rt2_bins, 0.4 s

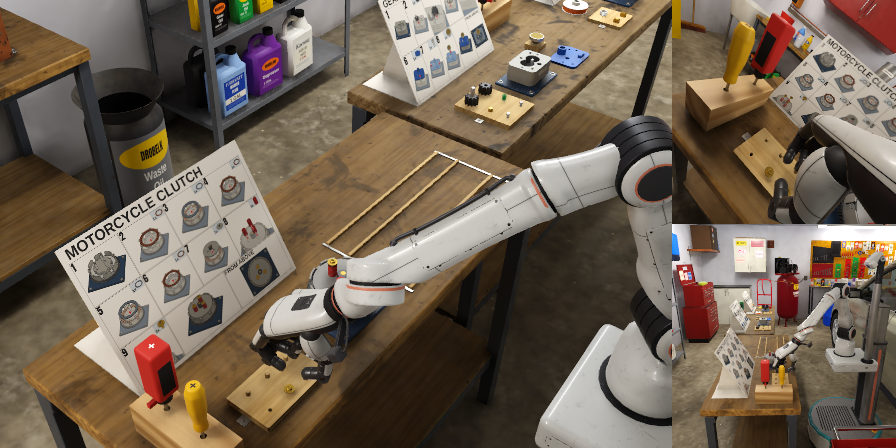R 559 393 49, 0 0 -100, 97 24 0, 15, tips 24 41 155, 25 92 157, 9 62 105, -14 57 94, -31 56 85. Base. Camera -10 1026 1108, 46 -61 -65, -80 -61 0

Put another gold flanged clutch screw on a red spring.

0 128 129 127 128 128 128 227 128 128 128 128 128 128 128 128 128 128 128 128 128 128 128 128 128 128
